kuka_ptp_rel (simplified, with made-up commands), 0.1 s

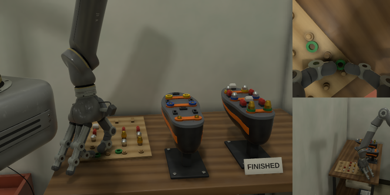R joints 11 54 30 118 -74 41 -108, 474 85 17, -7 -13 -99, -97 25 3, 14, tips 0 -21 158, 30 115 165, 0 16 160, -30 117 164. Torso joints 791. Base. Camera -159 -379 427, 86 40 -30, 41 -91 -3

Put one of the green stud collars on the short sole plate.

PTP_REL {A1 1.43, A2 -1.62, A3 0.99, A4 0.65, A5 1.37, A6 0.90, A7 -1.78}
GRIP(0.0)
